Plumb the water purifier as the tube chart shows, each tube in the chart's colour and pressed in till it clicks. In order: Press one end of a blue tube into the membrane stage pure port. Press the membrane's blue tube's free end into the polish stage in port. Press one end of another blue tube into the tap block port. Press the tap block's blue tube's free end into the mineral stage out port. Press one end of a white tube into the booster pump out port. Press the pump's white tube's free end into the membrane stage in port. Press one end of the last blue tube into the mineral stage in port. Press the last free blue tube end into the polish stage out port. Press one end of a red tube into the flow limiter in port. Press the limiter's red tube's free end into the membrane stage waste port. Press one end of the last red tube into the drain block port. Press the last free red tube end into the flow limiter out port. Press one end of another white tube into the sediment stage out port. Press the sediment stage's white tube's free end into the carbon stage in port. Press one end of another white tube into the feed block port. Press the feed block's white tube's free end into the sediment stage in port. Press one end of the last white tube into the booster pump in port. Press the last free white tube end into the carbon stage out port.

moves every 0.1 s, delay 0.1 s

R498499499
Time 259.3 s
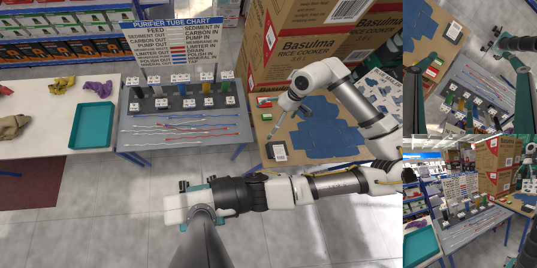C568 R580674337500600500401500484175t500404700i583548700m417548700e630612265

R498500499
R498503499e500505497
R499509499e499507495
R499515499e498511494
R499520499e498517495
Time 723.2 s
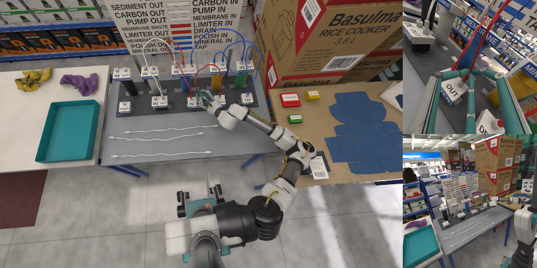C568 R492713400447532578583500556001t500492700i506505700m498506696e609682299

hold
hold
hold
hold
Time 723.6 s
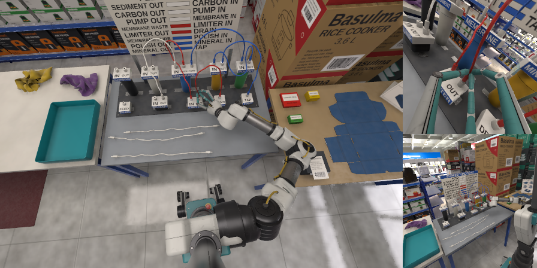C568 R492713400447532578583500556001t500492700i506505700m498506696e609682299

hold
R500500500t500524490i474483486m514487492
Rt500528488i469480483m518485490
R500502499t500532485i465478479m522482486
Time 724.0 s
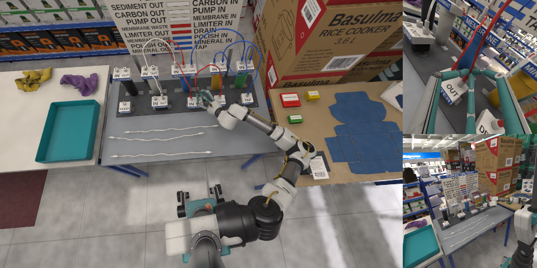C568 R493713400447532578583500556001t500492700i506505700m499506696e609682299

R500504499i464477478m524482486
R500507499t500533484i463476477m525481485
R499509499t500534483i462476476m525480484
R499512500t500535483i460475475m526480484
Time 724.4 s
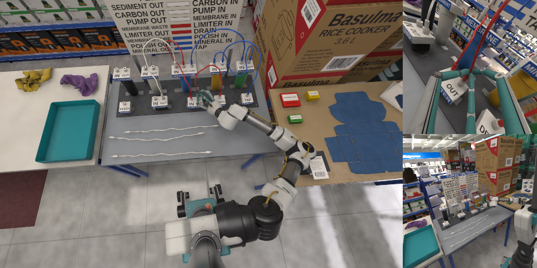C568 R493713400447532578583500556001t500492700i506505700m500505695e609683299

R499515500t500536483i459474474m526479483
R500516500t500537481i458474472m527479482
Ri457473471m527478481
Rt500539480i456473470m528478481
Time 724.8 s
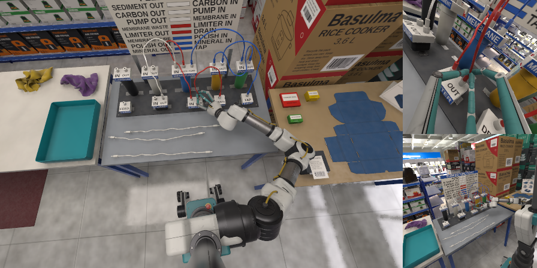C568 R492715401446531578583500556001t500493700i506505700m502505694e608684299

Ri455472469m529478480
Rt500541479i453472468m529477480
Rt500541478i452471467m530476479
R501510500
R501506500
R501502500
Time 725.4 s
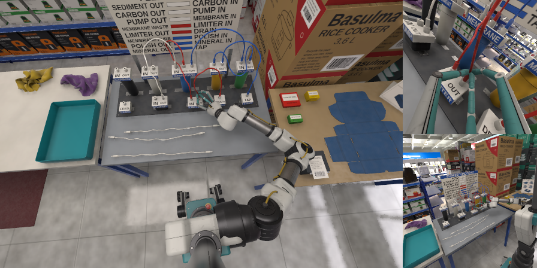C568 R492715401446531579583500556001t500493700i506505700m502505694e608685299

R501499500
R502496500
R502495500
R501496500
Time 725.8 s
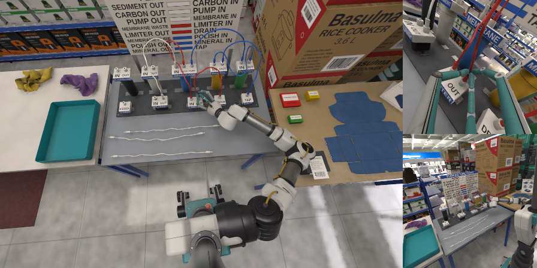C568 R493714400447532578583500556000t500493700i506504700m501505694e609684299

hold
hold
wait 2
R499499499500500500500
hold
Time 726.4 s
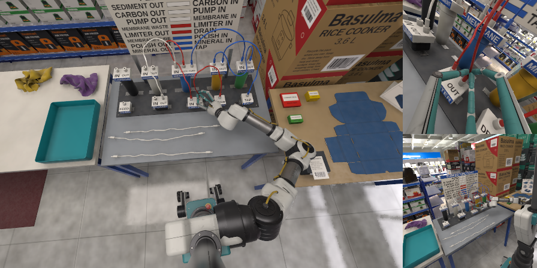C568 R493714400447533578583500556000t500493700i506504700m501505694e609683298

hold
R500498499
R499499499
hold
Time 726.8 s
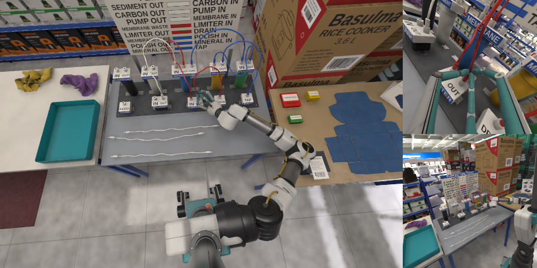C568 R493714400447533578583500556000t500493700i506505700m501505694e609683299

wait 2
Ri453472467
Rt500532483i462477475m523481484
Rt500509494i486491491m503493497
Rt500489499i508504499m483504504
Rt500486500i514507500m479507505
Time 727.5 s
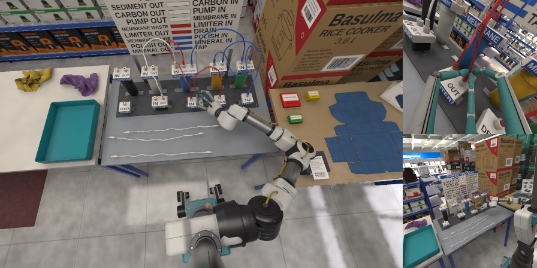C568 R493714400447533578583500556001t500490699i507504699m501504694e609683298

Rt500486501i516509501m476509507
Rt500493501i509505501m481506504
Rt500499501i501501501m497502501
Ri498499500m503499499
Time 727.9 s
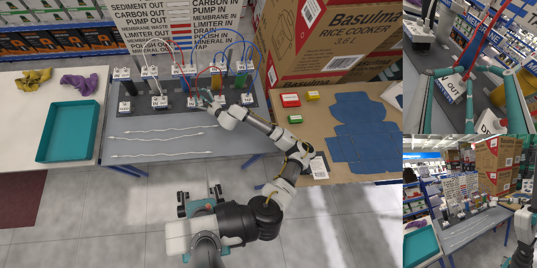C568 R492714400447533578583500556038t500476699i521512699m475513700e609683298

Rm506498499
R500498498
R506494490
R515488479
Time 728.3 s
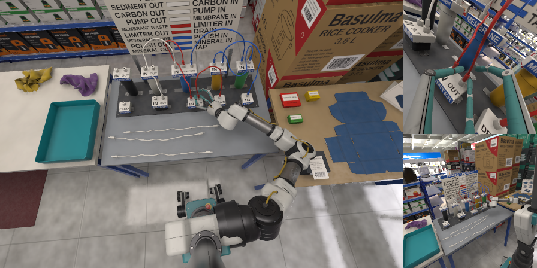C568 R492714399447533578583500556032t500477700i519511699m480511699e609683298

R523480467499499496500
R527473459497498490500
R527468459496496484500
R526466462494494481500
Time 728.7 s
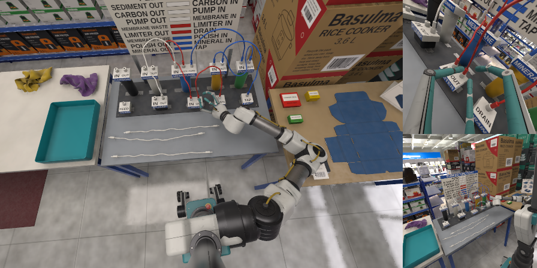C568 R500708389448537577582496557032t500477700i519511699m481511699e616678293

R526469467493493479500
R528473472492492478500
R532479477491490477500
R538484482490490478500
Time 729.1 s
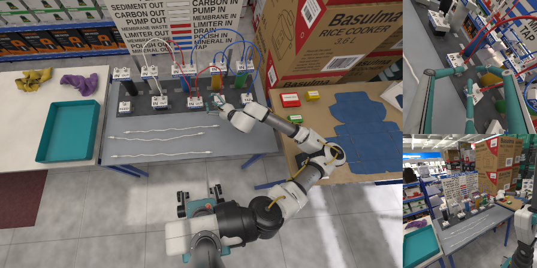C568 R510700379454554570575482564032t500477700i519511699m481511699e623664290

R544490487490489479500
R547495490490488479500
R550498493490488480500
R551500494490487480500
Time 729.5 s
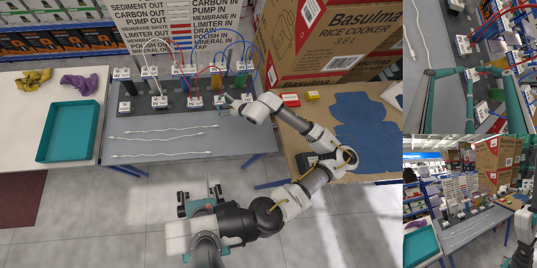C568 R525698374461572558561473575032t500477700i519511699m481511699e627656285

R551500495490487481500
R551501495490486482500
R551501495489486482500
R551501495488486482500
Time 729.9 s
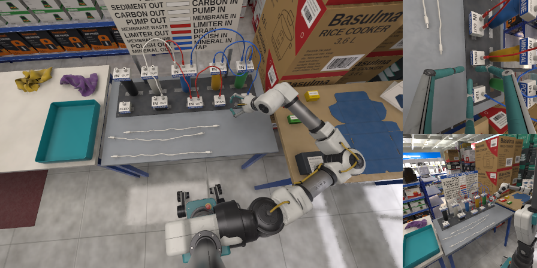C568 R543700371470585543542471586032t500477700i519511699m481511699e629653282

R551501495488486483500e499493502
R551502495488485484500
R551502496487485485500
R551502496487485485500
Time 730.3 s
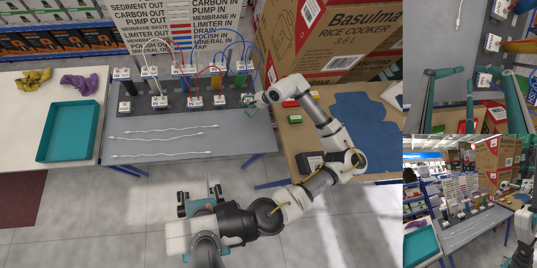C568 R561701369481594527522477595032t500477700i519511699m481511699e629651282

R551503496486484485500
R550502495486484486500
R545502495487486488500
R537502496489489490500
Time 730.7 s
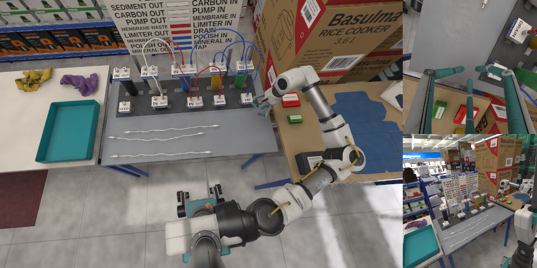C568 R579703366493599509502491600032t500477700i519511699m481511699e628651284

R524500497492492493500
R512499498496496496500
hold
hold
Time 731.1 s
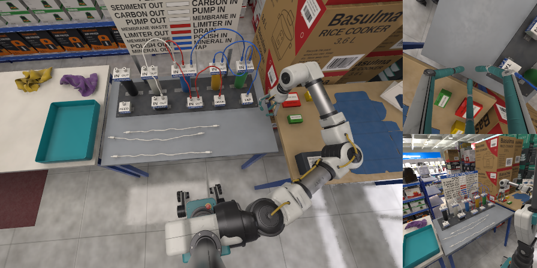C568 R587704365499600500493500600032t500477700i519511699m481511699e626650287

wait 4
R500498500
hold
hold
R499498499
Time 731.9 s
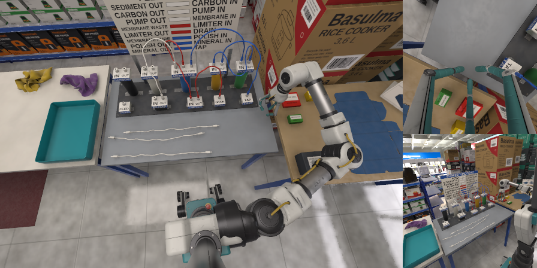C568 R588704365500600500493500600032t500477700i519511699m481511699e626650287

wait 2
B500502500
B501510500
B502523500
B503536500
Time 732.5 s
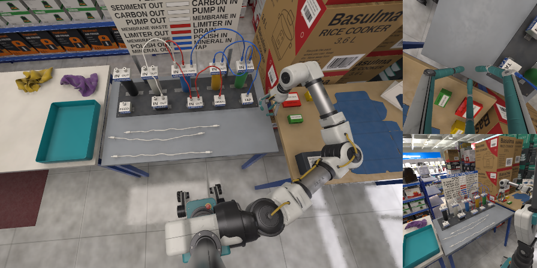C568 R586704365499600500493500600032t500477700i519511699m481511699e624650287

B504548500
B506556500
B506561500
B506563500
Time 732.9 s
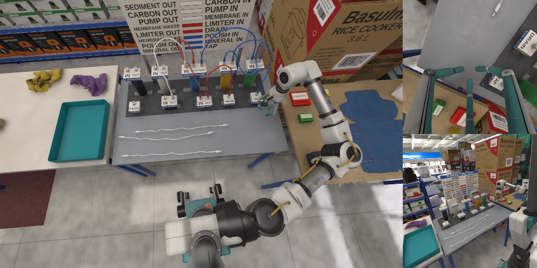C568 R584703365500600500493500600032t500477700i519511699m481511699e622650287

B506562500
B505558500
B504551500
B504541500
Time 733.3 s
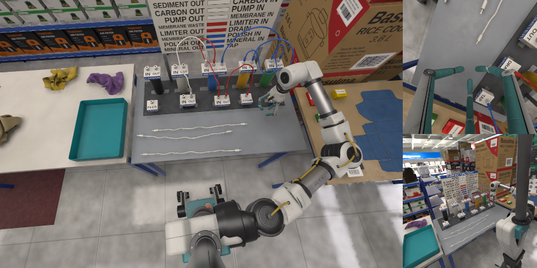C568 R587703365500600500493500600032t500477700i519511699m481511699e626650287

B503530500
B502517500
hold
hold
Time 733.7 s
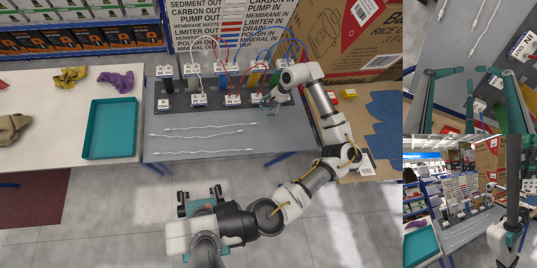C568 R590703366500600500493500600032t500477700i519511699m481511699e630650287

hold
hold
hold
hold
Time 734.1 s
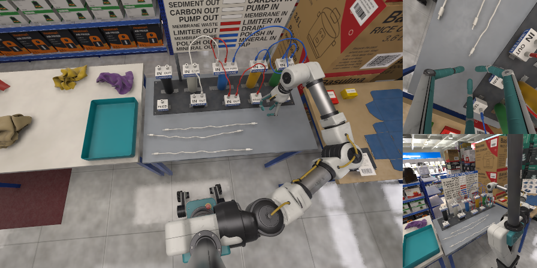C568 R588704365499600500493500600032t500477700i519511699m481511699e626650286

hold
hold
hold
hold
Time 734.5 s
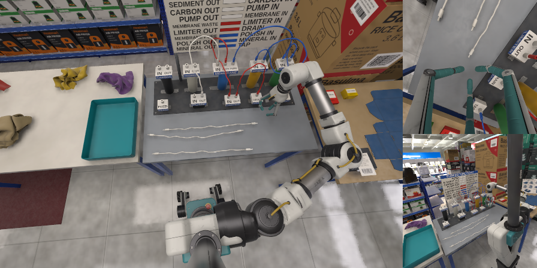C568 R588703365500600500493500600032t500477700i519511699m481511699e626650287

hold
R498501499
R497504500e500498500
R495509501500499500500e500495500
R494514502e500493500
R494519501500498500500e500491500
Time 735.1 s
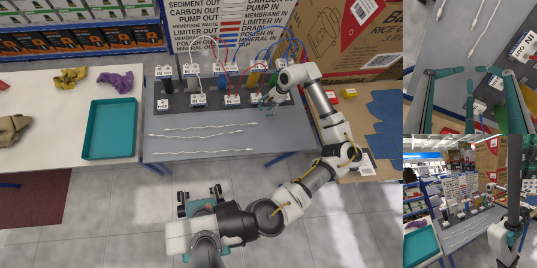C568 R587706366500600500492500600032t500477700i519511699m481511699e626649287

R495523501e500490500
R497525500e500489500
R499526498e501488498
R501526497e501489498
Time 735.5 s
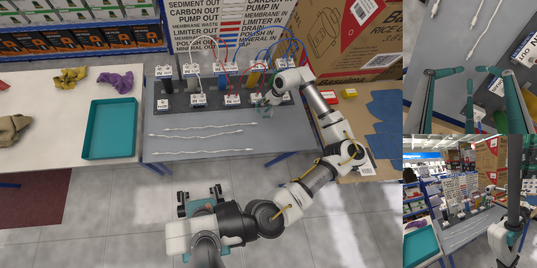C568 R586714367500600500491500600032t500477700i519511699m481511699e626646287

R503525495e502489496
R504522495500501500500e502491496
R504518495e502494496
R503512496500502500500e501497498
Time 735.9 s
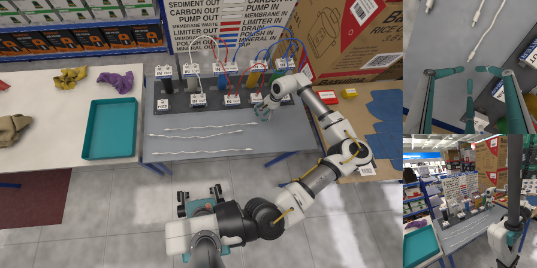C568 R587722366500600500491500600032t500477700i519511699m481511699e626642286

Re500499500
R501502498
hold
R499499499
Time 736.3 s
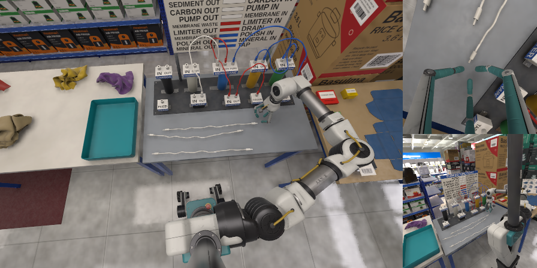C568 R587725365500600500493500600032t500477700i519511699m481511699e627641285

hold
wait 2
R490505497
R481513495
R473521493
